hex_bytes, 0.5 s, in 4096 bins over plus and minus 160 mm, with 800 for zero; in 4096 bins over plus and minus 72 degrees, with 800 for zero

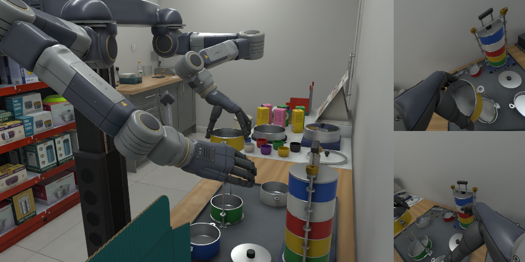R 49 288 657, 20 70 68, 98 -9 -20, 96, tips 15 -17 120, 21 112 122, 4 112 123, -12 112 118, -29 110 99. L 86 290 914, 0 100 -4, -99 1 13, 96, tips 15 12 123, 21 -102 125, 4 -101 125, -13 -98 122, -28 -94 107. Base. Camera 575, -1 29 96, 100 2 0

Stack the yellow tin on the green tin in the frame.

8008008008008008000008008008008008008008008008008008008008008008007F88098558008008001D580780D80C7FA7F37FF80A81680C800800800800800800800800800
